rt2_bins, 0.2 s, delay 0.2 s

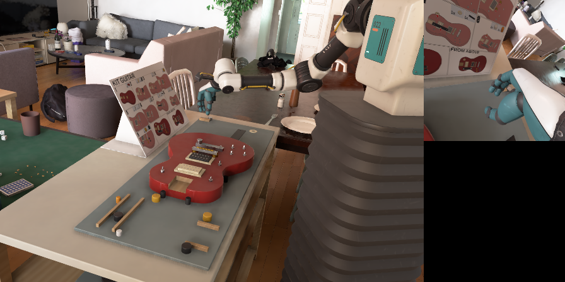R 381 -594 109, -1 0 -100, 32 -95 -1, 30, tips 15 24 124, 24 69 125, 7 70 125, -10 40 66, -22 39 60. Base. Camera 666 843 604, -20 -90 -40, -98 18 9

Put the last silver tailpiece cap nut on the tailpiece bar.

0 123 112 128 128 127 140 175 128 128 128 128 128 128 128 128 128 128 128 128 128 128 128 128 128 128
